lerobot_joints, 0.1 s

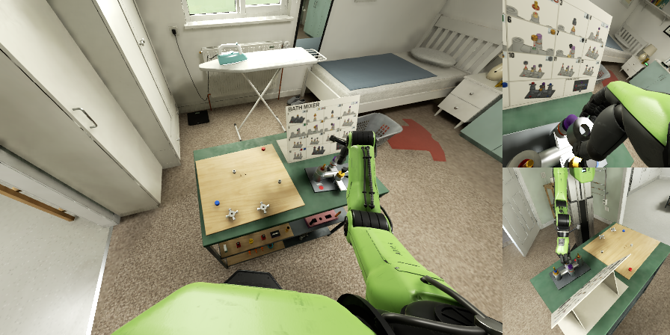R joints 37 19 69 -73 26, 658 -364 148, 0 0 -100, 84 -54 0, 35, tips 16 20 125, 24 70 126, 7 69 125, -11 43 55. Torso joints 786. Base. Camera 124 7 734, 60 5 -80, 9 -100 0
{"j1.pos": 36.5, "j2.pos": 18.8, "j3.pos": 69.3, "j4.pos": -73.3, "j5.pos": 25.6, "grip.pos": 36, "thumb_x.pos": 15.9, "thumb_y.pos": 19.7, "thumb_z.pos": 124.5, "index_x.pos": 24.4, "index_y.pos": 70.0, "index_z.pos": 125.7, "middle_x.pos": 6.6, "middle_y.pos": 69.1, "middle_z.pos": 124.9, "ring_x.pos": -10.8, "ring_y.pos": 42.7, "ring_z.pos": 55.5, "t1.pos": 786.5, "forward.pos": 0.0, "left.pos": 0.0, "turn_left.pos": 0.0}

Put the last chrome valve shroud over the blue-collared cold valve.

{"j1.pos": 40.2, "j2.pos": 22.2, "j3.pos": 63.5, "j4.pos": -72.6, "j5.pos": 28.7, "grip.pos": 21, "thumb_x.pos": 16.6, "thumb_y.pos": 31.9, "thumb_z.pos": 122.6, "index_x.pos": 23.3, "index_y.pos": 62.3, "index_z.pos": 123.9, "middle_x.pos": 6.4, "middle_y.pos": 64.4, "middle_z.pos": 123.1, "ring_x.pos": -10.8, "ring_y.pos": 42.8, "ring_z.pos": 55.4, "t1.pos": 786.5, "forward.pos": 0.0, "left.pos": 0.0, "turn_left.pos": 0.0}
